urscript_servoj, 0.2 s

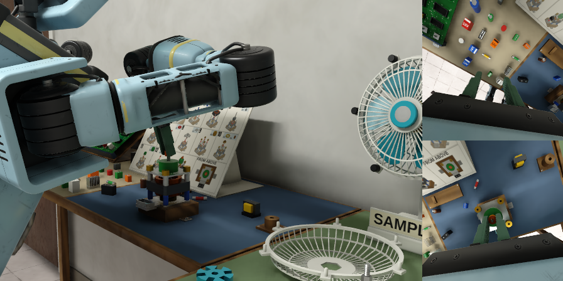R joints 133 24 -86 121 -92 96 -76, 429 -61 155, 28 -3 -96, -13 -99 0, 16. L joints 137 71 -87 125 -76 101 -105, 400 330 169, 0 1 -100, 35 -94 0, 47. Torso joints 341. Base. Camera -249 -971 371, 66 73 -17, 75 -66 1
servoj([2.3241, 0.4256, -1.5051, 2.1170, -1.6088, 1.6685, -1.3294]) # right
rq_move(218) # right
servoj([2.3883, 1.2436, -1.5239, 2.1741, -1.3300, 1.7708, -1.8332]) # left
rq_move(145) # left
set_torso([0.341])
set_base([0.000, 0.000, 0.0000])

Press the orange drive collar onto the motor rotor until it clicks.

servoj([2.3156, 0.4259, -1.5097, 2.1103, -1.6042, 1.6635, -1.3392]) # right
rq_move(255) # right
servoj([2.3893, 1.2420, -1.5232, 2.1706, -1.3293, 1.7721, -1.8347]) # left
set_base([0.000, 0.000, 0.0001])
